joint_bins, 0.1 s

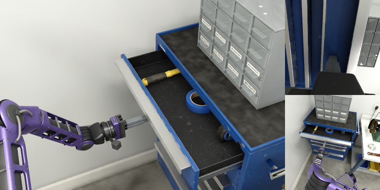R joints -43 62 -35 101 -100 55 77, 664 -32 109, 71 -70 0, 0 0 100, 0. Torso joints 15. Camera -192 -399 1060, 68 31 -67, 38 -92 -3

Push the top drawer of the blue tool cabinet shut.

136 132 126 118 124 123 127 1 128
